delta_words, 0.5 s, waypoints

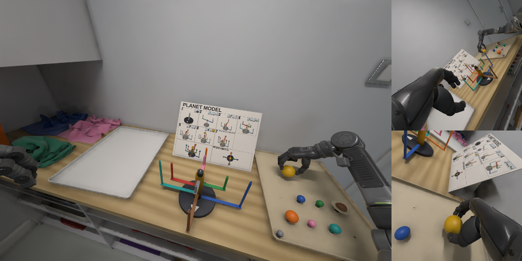R 463 443 414, 0 100 0, -84 0 55, 44, tips 15 16 124, 24 75 125, 6 76 125, -10 41 57, -22 41 52. L -268 196 112, 30 91 29, -65 42 -63, 42, tips 15 -18 124, 24 -75 125, 6 -75 125, -10 -40 66, -22 -39 59. Base. Head -23 23. Camera 1275, 4 53 85, 100 -7 0

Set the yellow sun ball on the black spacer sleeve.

R left 64 up 86 near 17 ccw 12 close 15t501518497i499491499m500491498r500501499l500501499 L right 0 tipaway 0 open 1t500500500i500499501m500499500r500500500l500500499 B500500500
